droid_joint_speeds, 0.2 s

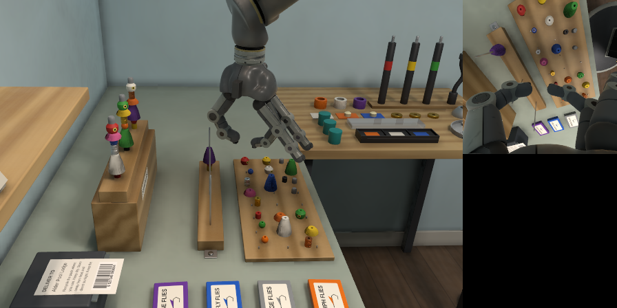R joints -45 44 -60 106 28 68 133, 590 7 131, 1 0 -100, -99 11 -1, 26, tips 0 -26 157, 30 124 157, 0 23 160, -30 125 157. Torso joints 734. Camera 370 827 538, 26 -85 -45, -95 -30 2

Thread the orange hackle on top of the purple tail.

[-0.44, -0.05, -0.08, 0.58, 0.37, -0.40, 0.30, 0.83, 0.000, 0.000, 0.000, 0.000, 0.000, 0.000, 0.000, 0.000, 0.000, 0.000, 0.000, 0.000, 0.000]
